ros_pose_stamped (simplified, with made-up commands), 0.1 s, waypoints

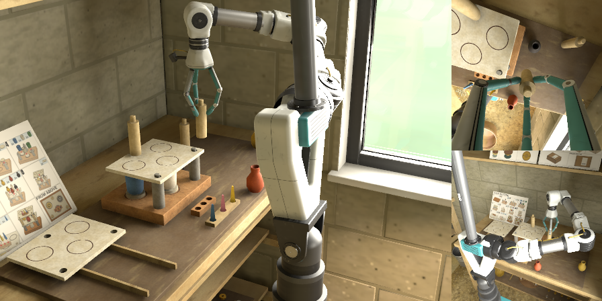R 460 -308 237, 0 0 -100, -22 -98 0, 28, tips 0 -20 198, 19 11 199, -17 11 199. Base. Camera -429 1189 887, 43 -80 -41, -88 -47 -2
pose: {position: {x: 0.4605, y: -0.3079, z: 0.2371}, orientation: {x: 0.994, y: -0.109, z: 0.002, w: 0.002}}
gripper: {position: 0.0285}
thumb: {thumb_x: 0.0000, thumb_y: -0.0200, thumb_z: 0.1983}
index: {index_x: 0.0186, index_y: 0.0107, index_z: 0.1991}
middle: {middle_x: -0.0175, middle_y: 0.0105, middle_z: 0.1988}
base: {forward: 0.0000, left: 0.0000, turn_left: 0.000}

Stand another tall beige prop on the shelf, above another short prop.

pose: {position: {x: 0.4384, y: -0.2172, z: 0.2543}, orientation: {x: 0.994, y: -0.105, z: 0.000, w: 0.000}}
gripper: {position: 0.0135}
thumb: {thumb_x: 0.0000, thumb_y: -0.0086, thumb_z: 0.1947}
index: {index_x: 0.0016, index_y: 0.0007, index_z: 0.1931}
middle: {middle_x: -0.0018, middle_y: 0.0014, middle_z: 0.1930}
base: {forward: -0.0002, left: -0.0010, turn_left: 0.000}
